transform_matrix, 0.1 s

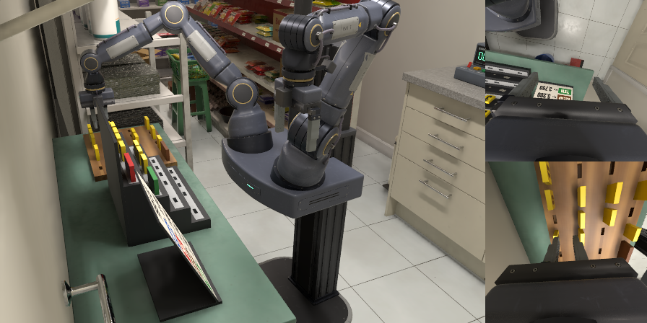R 505 -426 135, -1 0 -100, -99 11 1, 26. L 241 360 331, 0 0 -100, 0 100 0, 110. Base. Camera 788 1098 724, -44 -78 -45, -87 49 0
right matrix: -0.105 -0.994 -0.008 0.505 -0.994 0.105 0.004 -0.426 -0.003 0.009 -1.000 0.135; gripper: 0.026
left matrix: -1.000 0.000 -0.001 0.241 0.000 1.000 0.000 0.360 0.001 0.000 -1.000 0.331; gripper: 0.110
base: 0.000 0.000 0.000

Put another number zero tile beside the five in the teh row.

right matrix: -0.105 -0.994 -0.003 0.520 -0.994 0.105 -0.002 -0.473 0.002 0.003 -1.000 0.116
left matrix: -1.000 0.000 -0.002 0.241 0.000 1.000 0.001 0.360 0.002 0.001 -1.000 0.331
